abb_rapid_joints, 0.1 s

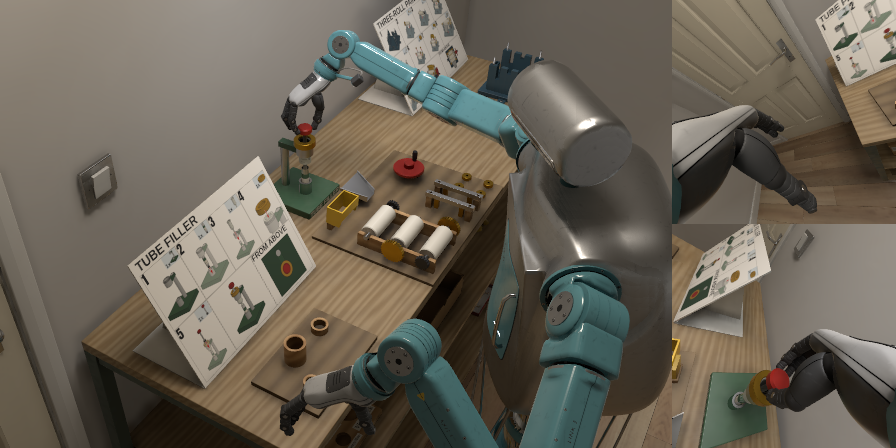R joints 70 55 -27 49 77 -81 -44, 567 -538 221, 0 0 -100, 90 43 0, 30, tips 14 24 124, 21 69 125, 4 69 125. L joints 35 63 2 127 64 -100 32, 431 369 284, 0 0 -100, -100 0 0, 96, tips 15 12 123, 21 -106 124, 4 -106 125. Torso joints 328. Base. Camera 379 1059 1248, 5 -77 -64, -100 -8 1
T_ROB_R: MoveAbsJ [69.6,55.0,-27.0,49.2,76.8,-81.5,-44.3], vmax, fine, tool0;
T_ROB_R: g_MoveTo 29.8;
T_ROB_R: Set_thumb [14.3,24.1,124.3];
T_ROB_R: Set_index [21.1,69.1,125.4];
T_ROB_R: Set_middle [3.9,68.7,125.4];
T_ROB_L: MoveAbsJ [35.3,62.6,1.6,126.8,63.8,-100.4,32.0], vmax, fine, tool0;
T_ROB_L: g_MoveTo 96.0;
T_ROB_L: Set_thumb [15.1,12.0,123.1];
T_ROB_L: Set_index [21.2,-105.6,124.2];
T_ROB_L: Set_middle [4.1,-106.2,125.3];
Set_torso [327.6];
Set_base [0.0,0.0,0.0];

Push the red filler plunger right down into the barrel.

T_ROB_R: MoveAbsJ [69.8,55.1,-27.1,49.3,76.7,-81.7,-44.2], vmax, fine, tool0;
T_ROB_R: g_MoveTo 31.4;
T_ROB_R: Set_thumb [14.2,23.5,124.2];
T_ROB_R: Set_index [20.9,69.9,125.4];
T_ROB_R: Set_middle [3.7,69.3,125.3];
Set_base [0.2,-0.1,0.0];
